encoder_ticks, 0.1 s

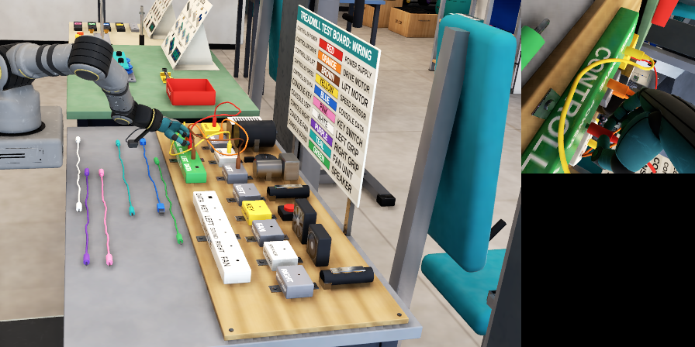R joints 48 72 55 128 -1 -60 -129, 530 56 865, 73 -48 -48, 55 84 0, 2, tips 14 27 90, 15 47 92, 5 38 53. Torso joints 579. Base. Camera 203 -1752 1542, 26 89 -38, 96 -26 7
2599,2865,2670,3503,2040,1368,584,2,14,27,90,15,47,92,5,38,53,579,0,0,2048

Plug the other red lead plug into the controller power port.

2596,2887,2658,3494,2024,1366,582,0,18,48,77,21,28,76,5,38,53,577,0,0,2048
